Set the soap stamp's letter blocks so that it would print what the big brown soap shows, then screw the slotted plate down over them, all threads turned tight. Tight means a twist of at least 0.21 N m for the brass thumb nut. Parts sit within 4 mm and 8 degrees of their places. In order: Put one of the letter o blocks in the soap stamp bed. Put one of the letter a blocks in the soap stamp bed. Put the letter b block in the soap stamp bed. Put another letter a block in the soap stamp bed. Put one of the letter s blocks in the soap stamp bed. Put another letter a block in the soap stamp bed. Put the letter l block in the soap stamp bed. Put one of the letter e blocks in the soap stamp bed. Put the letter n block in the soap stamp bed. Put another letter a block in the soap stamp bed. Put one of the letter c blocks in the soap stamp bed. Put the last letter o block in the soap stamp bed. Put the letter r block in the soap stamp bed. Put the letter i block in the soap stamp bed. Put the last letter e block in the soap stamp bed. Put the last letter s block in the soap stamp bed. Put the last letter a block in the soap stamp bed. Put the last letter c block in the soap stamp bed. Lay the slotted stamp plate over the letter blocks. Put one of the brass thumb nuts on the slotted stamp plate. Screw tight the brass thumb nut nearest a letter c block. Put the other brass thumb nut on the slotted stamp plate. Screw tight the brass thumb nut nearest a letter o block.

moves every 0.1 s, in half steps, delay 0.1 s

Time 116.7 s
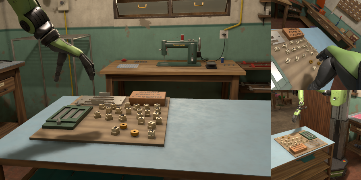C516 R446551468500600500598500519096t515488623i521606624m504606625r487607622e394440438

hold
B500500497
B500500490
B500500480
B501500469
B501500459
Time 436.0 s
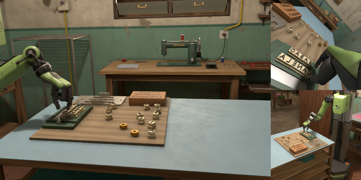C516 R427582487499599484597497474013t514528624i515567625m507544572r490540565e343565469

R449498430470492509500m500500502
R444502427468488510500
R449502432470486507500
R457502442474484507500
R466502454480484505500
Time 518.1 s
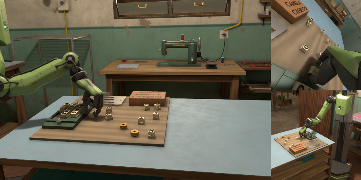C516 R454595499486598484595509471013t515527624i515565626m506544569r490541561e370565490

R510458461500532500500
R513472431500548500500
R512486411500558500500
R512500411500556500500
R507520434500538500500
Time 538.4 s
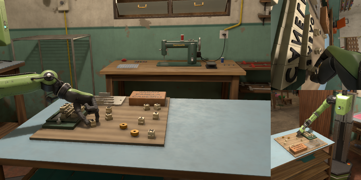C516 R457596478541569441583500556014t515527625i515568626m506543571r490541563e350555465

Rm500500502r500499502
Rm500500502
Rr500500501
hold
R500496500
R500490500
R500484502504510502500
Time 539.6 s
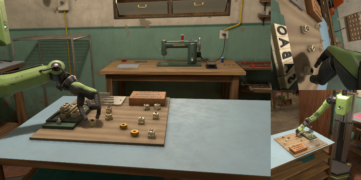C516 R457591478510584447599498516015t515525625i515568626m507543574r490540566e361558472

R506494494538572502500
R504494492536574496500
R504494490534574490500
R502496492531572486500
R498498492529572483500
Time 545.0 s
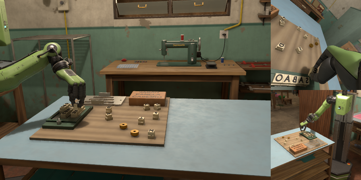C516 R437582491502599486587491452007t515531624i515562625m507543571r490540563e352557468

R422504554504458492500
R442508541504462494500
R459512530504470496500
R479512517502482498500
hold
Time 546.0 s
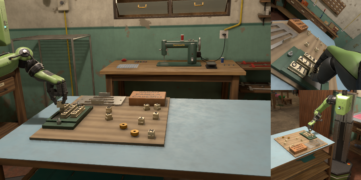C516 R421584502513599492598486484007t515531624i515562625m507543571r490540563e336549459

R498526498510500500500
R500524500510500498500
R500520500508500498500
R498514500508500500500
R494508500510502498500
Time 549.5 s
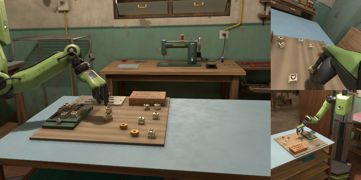C516 R470584497515598514567500426012t515528625i516567626m506543574r490540566e379561489

R561500487509510488500
R546500490506506492500
R526500495504502494500
hold
hold
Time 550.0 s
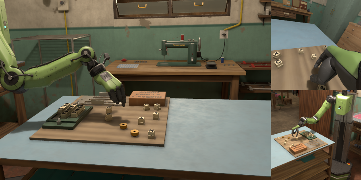C516 R483584495524595519563500422012t515528625i516567626m506543574r490540566e385558491

R498498498500500500500
hold
B499500500
B490500500
B477500500
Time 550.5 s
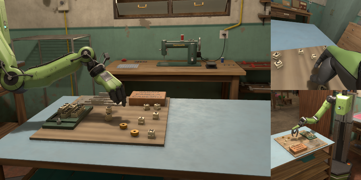C516 R483584495524595519562500422012t515528625i516567626m506543574r490540566e384558490

B468500500
B470500500
B482500500
hold
hold
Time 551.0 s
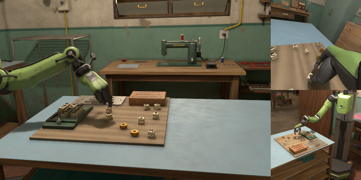C516 R469583492525595519562500422012t515528625i516567626m506543574r490540566e372558488

hold
hold
hold
hold
hold
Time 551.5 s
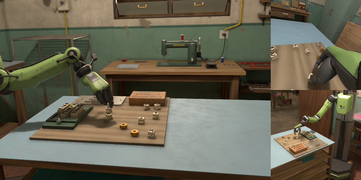C516 R471584492524595519563500422012t515528625i516567626m506543574r490540566e373558488

hold
hold
R498500498t500499500i499501499
R498504498t500498500
R498504498500500500500
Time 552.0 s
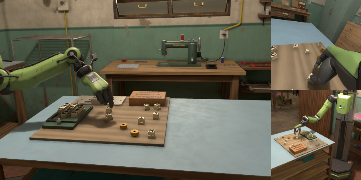C516 R471584492524595519562500422013t515527625i515567625m506543574r490540566e373558488

Ri500501500
hold
hold
R500522502500498500500
R502544502500494500500
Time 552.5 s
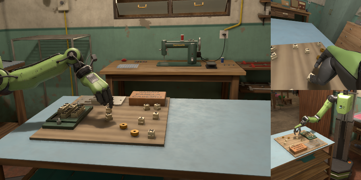C516 R471586492524595519563500422015t515526625i515567625m506543574r490540566e372559488

R500550500500494500500
R500540500500496500500
R500524500
hold
hold
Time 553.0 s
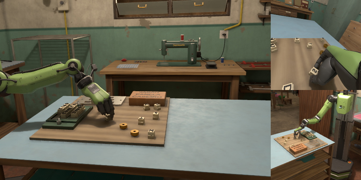C516 R471595492523595520566500424015t515526625i515567625m506543574r490540566e370560489

hold
Rt500506500i500496500
hold
Rt500506500i500496500
Rt500505500i500496500
Rt500502499i500498499
Rt500502499i500497499m500500499r500500499
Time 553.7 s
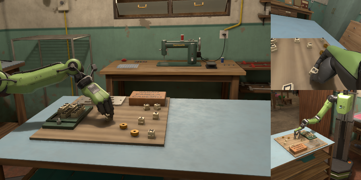C516 R471595492523595520565500424008t515531625i515564626m506543574r490540566e370560489

Rm500500498r500500498
Rt500504499m500500497r500500497
Rt501504499
hold
hold
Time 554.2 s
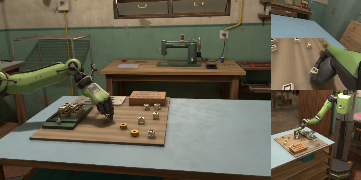C516 R471595492523595520565500424007t515531624i515564625m506543571r490540563e370560489

R502500504487482513500
R506500504473462525500
R508500506467452528500
R504500506469450524500
R502502506469448518500
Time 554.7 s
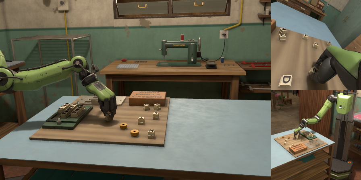C516 R471595492502600503586500448007t515532624i515564625m506543571r490540563e376558492

R500502506469446516500
R500502508469446512500
R500502508468446508500
R498502506468446504500
R496502506466446502500
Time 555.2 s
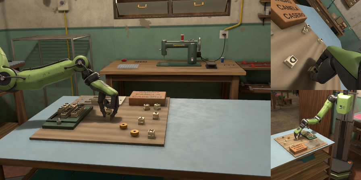C516 R471595493499596473600500495007t516532624i515564625m506543571r490540563e376559494

R494504506466448498500t499503499i501496499m500500499
R494504506466448494500
R494504504463450490500
R494504504463450486500
R492506502463452484500
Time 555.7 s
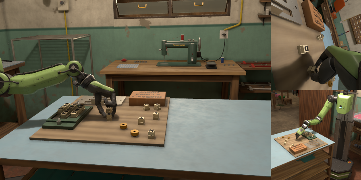C516 R471595493525582448591499542007t515531624i516564625m506543570r490540563e367563492

R492506502465456482500
R494504502479472487500
R498502502494490494500
hold
R500502500
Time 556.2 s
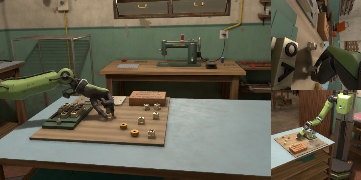C516 R471596493543569442580500560007t514531624i516563625m506543570r490540563e360565490

hold
hold
hold
R500502498
hold
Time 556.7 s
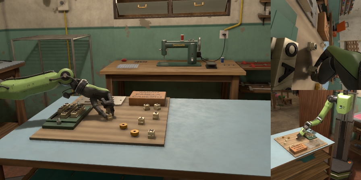C516 R471596493543569442580500560007t514531624i516563625m506543570r490540563e360565490

hold
hold
Rt501502500i500498500
Rt501500500i500499500
Rt500498500i500501500
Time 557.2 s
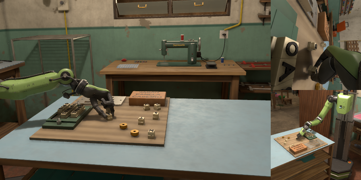C516 R471596493543569442580500560008t514531624i516564625m506543570r490540563e360565490

Rt500497500i500503500
hold
Rt500497500
Rm500500502r500500502
hold
Rt501499500m500500502r500500502
Rm500500502r500500502
R500496500500500500500i499501500m500500502
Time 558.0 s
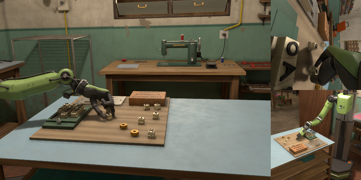C516 R470596493543570442580500560014t515527624i516567625m506543572r490540565e360565490

R498490500498500500500
R500482500504506504500
R504476500514520509500
R508474500527534515500
R510482500537548518500
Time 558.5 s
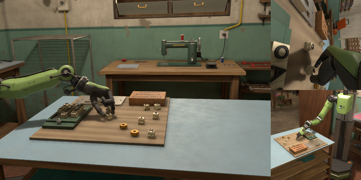C516 R471592493534575444586500552014t515526624i515568626m506543574r490540566e365564491

R506492498533544514500
R502496498516522507500
R500498498504506502500
hold
hold
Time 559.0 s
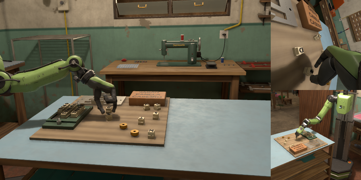C516 R471591493515587452596500530014t515526624i515568626m506543574r490540566e371561493

R500500500
R500500500502504502500
R502498496516524503500
R506498496532546504500
R506498494538558504500
R506498494538560500500
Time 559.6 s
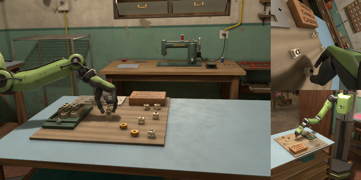C516 R471591493503593465600499507015t515526624i515568626m506543574r490540566e376559494

R502498492538562496500
R500500492538562492500
R500500492535562486500
R498500492535560482500
R496502492535558476500
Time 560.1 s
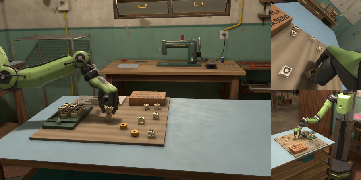C516 R471591492500600499588500452014t515526624i515568626m506543574r490540566e377557492

R494506492535554472500
R494516494527538475500
R496522496519522481500
R498516498
R500506500
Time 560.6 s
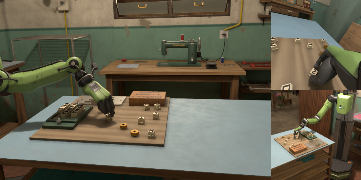C516 R471595491523595520566500425015t515526624i515568626m506543574r490540566e370560488

R500500500500500500500
hold
Rt500503500i500495500
Rt500504500
Rt500504500i500494500
Rt500504500i501494500
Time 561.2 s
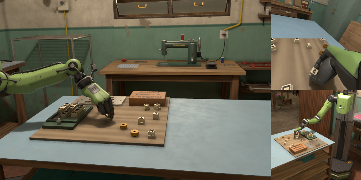C516 R471595491523595520566500425010t515529624i515564626m506543574r490540566e370560488

Rt500501500i501494500
Rt500502500i500496499r500500499
Rt500502499m500500498r500500498
Ri500498499r500500497
Rm500500497
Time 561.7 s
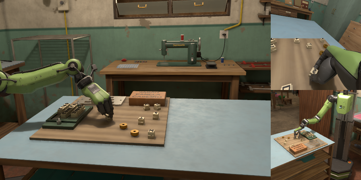C516 R471595491523595520566500425009t515529624i515562626m506543573r490540565e370560488

hold
hold
R500500502
hold
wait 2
R504500504488486511500
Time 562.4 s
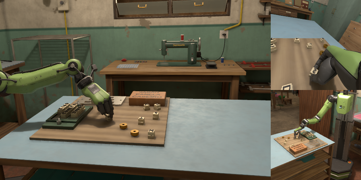C516 R471595492523595520566500425009t515529624i515562626m506543571r490540563e370560488

R506500506477470523500
R506500506473460525500
R504500506473458521500
R502500504473456517500
R502502504473454515500
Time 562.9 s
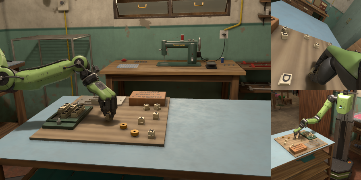C516 R471595492501600501587500451009t515529624i515562626m506543571r490540563e377558492

R502502506473454511500
R502502506472454509500
R500502506472454507500
R498502506474456505500
R498502504484472501500
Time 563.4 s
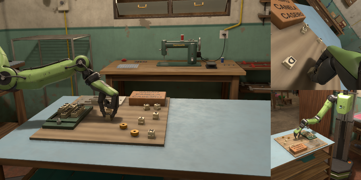C516 R472595492498596473600500494009t515529624i515562626m506543571r490540563e377558494

R498500502494490500500
hold
hold
Ri500499499
Rt500501500i500499500
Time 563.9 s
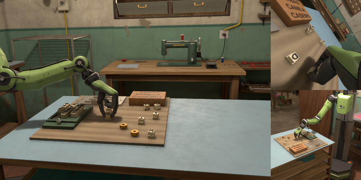C516 R471595492499596472600500496009t515529624i515562626m506543571r490540563e376559494

Rt500499500i500501500
Rt500498500i500502500
Rt500496500i500503500
Rt500496500i499504500
Rt500498500i499505500m500500501r500500501
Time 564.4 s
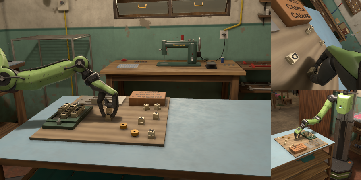C516 R471595492499596472600500496014t515526624i515565626m506543571r490540563e376559494

Rt500501500i500503500m500500502r500500502
Rt500501500m500500502
Rm500500502r500500502
Rm500500502
R500494500
R500486500
R502478500504508500500
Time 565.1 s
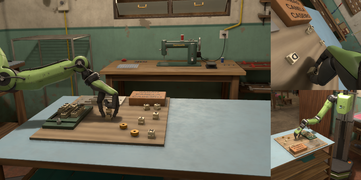C516 R471594492499596472600500495015t515526624i515568626m506543574r490540566e376558494

R502478498510520500500
R502482496520534497500
R500490496526542495500
R500498498518530495500
R500500498
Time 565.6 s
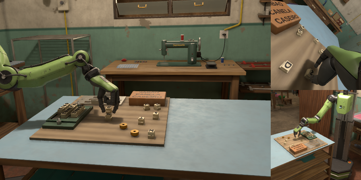C516 R472591492496599487596500471015t515526624i515568626m506543574r490540566e378557493

hold
hold
R498516502494490502500
R496530502490480502500
R496524502492484502500
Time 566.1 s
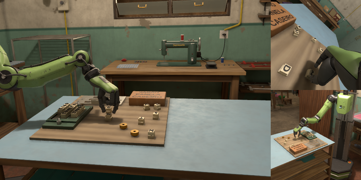C516 R471593492496599486596500473015t515526624i515568626m506543574r490540566e378557494

hold
hold
Rt500504500i500494499
hold
Rt500504500i500494500
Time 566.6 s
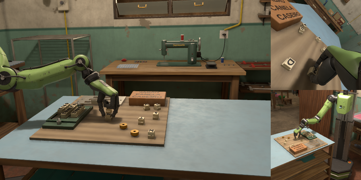C516 R471595492496598483598500478010t515528624i515564625m506543574r490540566e377558494

Rt500504500i500496500
Ri500496500
Rt500502499i500497499m500500499
Rm500500498r500500498
R500502500m500500497
Rr500500497
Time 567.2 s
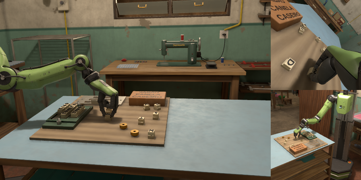C516 R471595492496598483598500478008t515529624i515562625m506543573r490540565e377558494

hold
hold
R500472500500504500500
R496446500500506500500
R468438504500508498500
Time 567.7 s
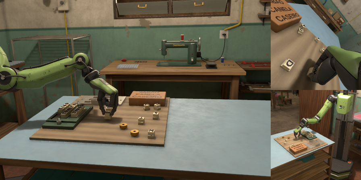C516 R471589492496599483597500476008t515529624i515562625m506543571r490540563e378557493

R432448507500508496500
R398468507500506492500
R378488510500502490500
R368500510500498490500
R370502512500494492500
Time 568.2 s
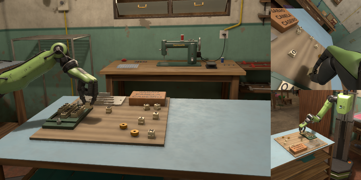C516 R445582494503598483596492472008t515529624i515562625m506543571r490540563e357563481

R382502512500490494500
R398502511500488494500
R420506508500486496500
R442510507500488496500
R470508505502492498500
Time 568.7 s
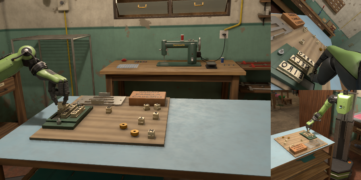C516 R421582496511598483597486483008t515529624i515562625m506543571r490540563e334558466

hold
R500502504500500502500
R500502502
hold
hold
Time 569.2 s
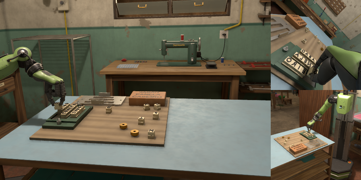C516 R420583497511598483598486484008t515529624i515562625m506543571r490540563e333558465

hold
hold
R500500500
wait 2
R500510498502500500500
R500520496504500498500
R500524496506500498500
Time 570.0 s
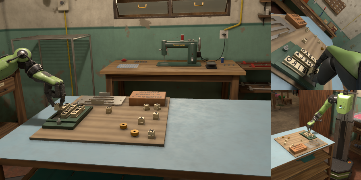C516 R420585496511598485598486483008t515529624i515562625m506543571r490540563e332557465

R498524498506500500500
R500520500504500500500
R500514502504500500500
R496508502
R494504502502500500500
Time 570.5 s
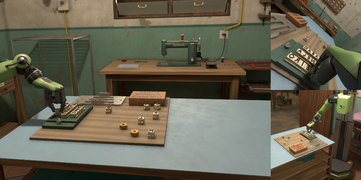C516 R420590496512599488598486483008t515529624i515562625m506543571r490540563e329557464

R498504506496500506500
R504504508491500512500
R508506508489500517500t501502500m500500499r500501500
R508506506491500516500
R504504502495500512500
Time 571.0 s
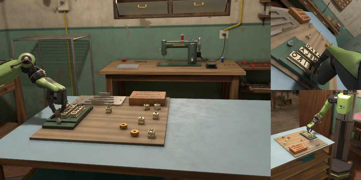C516 R420591498502598482599495483008t515530624i515562625m507543571r490541563e334563472

R502500500
R500500500
hold
R500498500
R500492498500500496500
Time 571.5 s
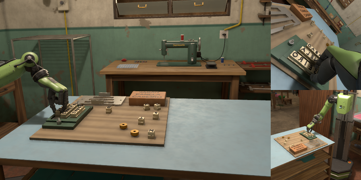C516 R420591498499598481599498483008t515530624i515562625m507543571r490541563e335563474

R498484496500500492500
R496476494503500484500
R494470492507500480500
R496472496505500486500
R498476500500500494500
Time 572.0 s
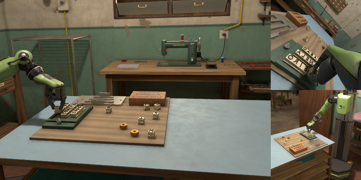C516 R420585496511598485598486483008t516529624i515562625m507543570r490541563e332557465

R500486502
hold
hold
Rt499503499
hold
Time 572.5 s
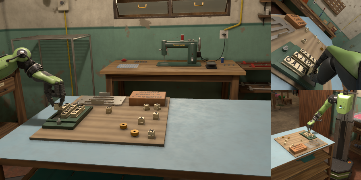C516 R420583496512598484598486483008t515530624i515562625m507543570r490541563e332557464

R502510502500498500500
R502520502502498500500
R498526500504498500500
R498524500504500500500
R500518500504500500500
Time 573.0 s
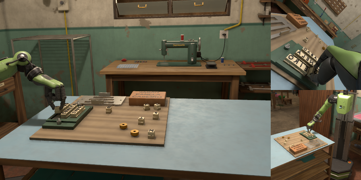C516 R420588497512598486598486484008t515530624i515562625m507543570r490541563e330557465

R500514500504500500500
R496508502
R494504504502500500500
R498504506498500506500
R504506506491500512500
